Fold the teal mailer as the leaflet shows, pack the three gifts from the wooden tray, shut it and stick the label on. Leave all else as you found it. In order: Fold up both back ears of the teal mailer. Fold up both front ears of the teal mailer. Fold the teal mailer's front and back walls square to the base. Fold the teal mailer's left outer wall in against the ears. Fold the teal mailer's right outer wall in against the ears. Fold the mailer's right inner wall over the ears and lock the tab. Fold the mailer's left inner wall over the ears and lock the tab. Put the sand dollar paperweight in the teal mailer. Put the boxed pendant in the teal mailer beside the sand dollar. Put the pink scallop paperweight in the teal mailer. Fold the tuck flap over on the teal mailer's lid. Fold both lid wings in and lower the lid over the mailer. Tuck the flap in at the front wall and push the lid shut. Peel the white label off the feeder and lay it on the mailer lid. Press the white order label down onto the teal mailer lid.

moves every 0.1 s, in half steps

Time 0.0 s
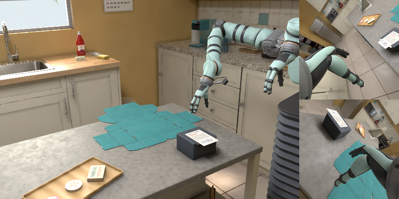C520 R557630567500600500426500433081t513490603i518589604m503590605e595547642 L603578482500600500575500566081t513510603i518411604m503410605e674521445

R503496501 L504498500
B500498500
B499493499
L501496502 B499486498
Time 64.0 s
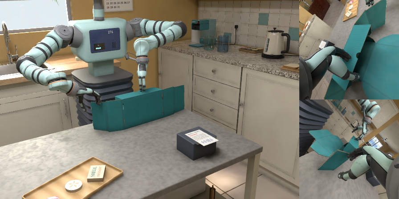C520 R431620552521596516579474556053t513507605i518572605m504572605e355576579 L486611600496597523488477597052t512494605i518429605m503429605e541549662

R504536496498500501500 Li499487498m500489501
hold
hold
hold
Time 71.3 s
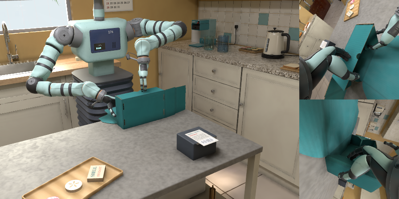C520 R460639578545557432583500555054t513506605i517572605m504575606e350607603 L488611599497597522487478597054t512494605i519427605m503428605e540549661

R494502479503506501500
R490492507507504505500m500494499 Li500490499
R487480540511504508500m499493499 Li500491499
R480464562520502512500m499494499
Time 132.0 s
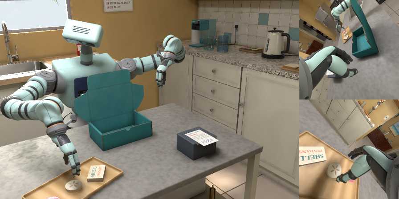C520 R433635453500600500560500420069t513498604i518580605m503580605e361603516 L512603582500600500547500588026t513480604i518442605m503442605e538585669

R495568503
R495562503
R496552504
R497536504
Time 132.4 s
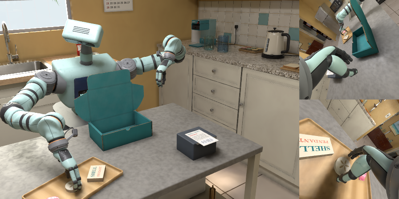C520 R432648453500600500560500420069t513498604i518580605m503580605e359610517 L512603582500600500547500588026t513480604i518442605m503442605e538585669

R499524503
R499510503
hold
hold
Rt500504500i500497500m500496501
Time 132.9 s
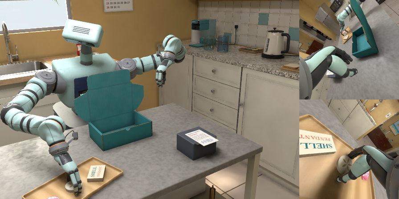C520 R432650453500600500560499420069t513498604i518580605m503581605e359611517 L512603583500600500547500588026t513480604i518442605m503442605e538585669

Rt500506500i500495500m500494500
Rt500506500
Rt500506500i500495500m500495500
Rt500506500i500495500m500495500
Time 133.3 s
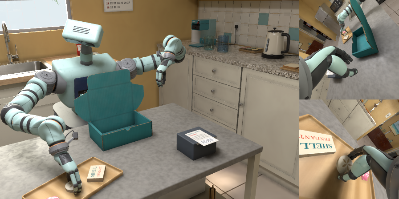C520 R432650453500600500560499420058t513505604i518574605m503576605e359611517 L512603582500600500547500588026t513480604i518442605m503442605e538585669

Ri500495500m500495500
Rt500505500i500495500m500495500
Rt500501500i499500500m500495500
Rm500495500
hold
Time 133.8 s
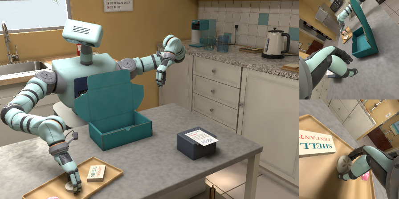C520 R432650453500600500560500420053t513506604i517573605m503570605e359611517 L512603582500600500547500588026t513480604i518442605m503442605e538585669

Rt500505500i500497500m501500500
Rt500512500i500493500m500498500
Rt501518499i500489500m500496500
Rt501518498i500489499
Ri500488499m500494499
Rt501517498
